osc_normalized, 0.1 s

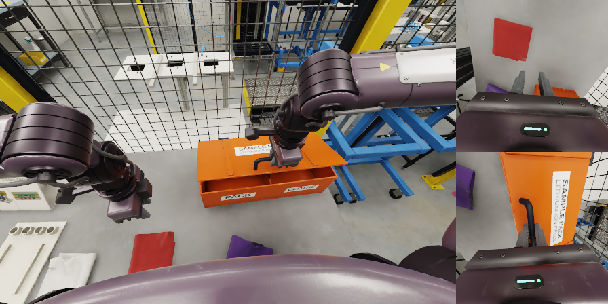R 398 -169 214, 17 0 -98, 98 3 17, 12. L 300 193 186, -1 0 -100, 99 14 -1, 28. Base. Head -6 53. Camera 128 -7 627, 60 -6 -80, -10 -100 0

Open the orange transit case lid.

[0.034, 0.001, 0.047, 0.000, 0.000, 0.000, 0.86, 0.000, 0.000, 0.000, 0.000, 0.000, 0.000, 0.49, 0.000, 0.000, 0.000, 0.000, 0.000]
